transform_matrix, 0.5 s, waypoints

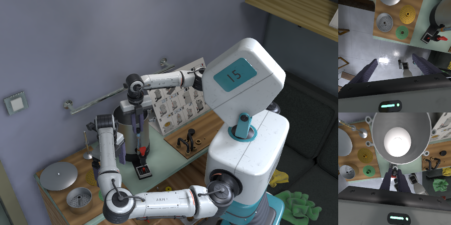R 555 -50 251, -1 -1 -100, -61 -79 1, 20. L 478 240 291, 0 0 -100, 0 -100 0, 128. Base. Camera -160 923 1384, 37 -66 -65, -86 -51 1
right matrix: 0.793 -0.609 -0.006 0.555 -0.609 -0.793 -0.008 -0.050 0.000 0.010 -1.000 0.251; gripper: 0.020
left matrix: 1.000 0.000 0.001 0.478 0.000 -1.000 0.000 0.240 0.001 0.000 -1.000 0.291; gripper: 0.128
base: 0.000 0.000 0.000

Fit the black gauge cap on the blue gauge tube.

right matrix: 0.793 -0.609 -0.004 0.555 -0.609 -0.793 -0.005 -0.051 0.000 0.006 -1.000 0.247; gripper: 0.010
left matrix: 1.000 0.001 0.001 0.478 0.001 -1.000 0.000 0.240 0.001 0.000 -1.000 0.291
